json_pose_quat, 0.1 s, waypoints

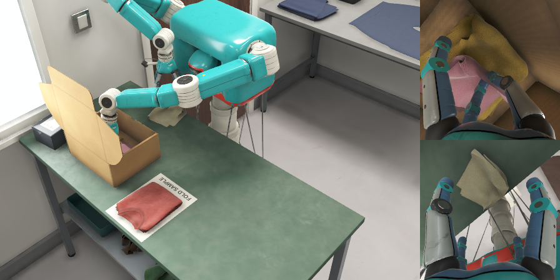R 225 -100 149, 0 1 -100, -100 -9 0, 126, tips 0 -73 123, 73 0 123, 0 73 123, -73 0 123. L 603 -22 64, 30 0 -95, 95 9 30, 0, tips 0 4 125, 75 0 122, 0 -9 126, -77 0 122. Base. Camera 1192 1290 1257, -50 -58 -64, -74 67 -3
{"right": {"position": [0.225, -0.100, 0.149], "rotation": [0.003, -0.739, 0.674, 0.001], "gripper": 0.126, "thumb": [0.000, -0.073, 0.123], "index": [0.073, 0.000, 0.123], "middle": [0.000, 0.073, 0.123], "ring": [-0.073, 0.000, 0.123]}, "left": {"position": [0.603, -0.022, 0.064], "rotation": [0.114, 0.668, 0.728, 0.103], "gripper": 0.000, "thumb": [0.000, 0.004, 0.125], "index": [0.075, 0.000, 0.122], "middle": [0.000, -0.009, 0.126], "ring": [-0.077, 0.000, 0.122]}, "base": [0.000, 0.000, 0.000]}

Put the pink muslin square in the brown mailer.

{"right": {"index": [0.072, 0.000, 0.123], "middle": [0.000, 0.073, 0.122], "ring": [-0.072, 0.000, 0.123]}, "left": {"position": [0.610, -0.022, 0.058], "rotation": [0.127, 0.666, 0.726, 0.113], "thumb": [0.000, -0.032, 0.091], "index": [0.077, 0.000, 0.122], "middle": [0.000, 0.037, 0.074]}}
